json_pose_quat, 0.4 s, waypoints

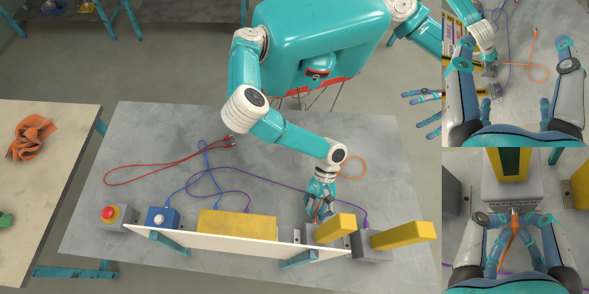R 581 -218 61, 61 -28 -74, -78 -41 -48, 21, tips 0 -17 121, 14 0 121, 0 17 122, -19 0 122. L 439 96 270, -14 -79 -59, -98 20 -3, 126, tips 0 73 123, 73 0 123, 0 -73 123, -73 0 123. Base. Camera 694 -505 860, -48 7 -87, 27 96 -7
{"right": {"position": [0.581, -0.218, 0.061], "rotation": [0.065, -0.760, 0.541, -0.355], "gripper": 0.021, "thumb": [0.000, -0.017, 0.121], "index": [0.014, 0.000, 0.121], "middle": [0.000, 0.017, 0.122], "ring": [-0.019, 0.000, 0.122]}, "left": {"position": [0.439, 0.096, 0.270], "rotation": [0.340, 0.558, -0.697, 0.296], "gripper": 0.126, "thumb": [0.000, 0.073, 0.123], "index": [0.073, 0.000, 0.123], "middle": [0.000, -0.073, 0.123], "ring": [-0.073, 0.000, 0.123]}, "base": [0.000, 0.000, 0.000]}

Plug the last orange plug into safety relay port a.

{"right": {"position": [0.539, -0.202, 0.090], "rotation": [0.053, -0.741, 0.568, -0.354], "gripper": 0.036, "thumb": [0.000, -0.025, 0.124], "index": [0.025, 0.000, 0.123], "middle": [0.000, 0.025, 0.123], "ring": [-0.025, 0.000, 0.123]}, "base": [0.000, 0.000, 0.001]}
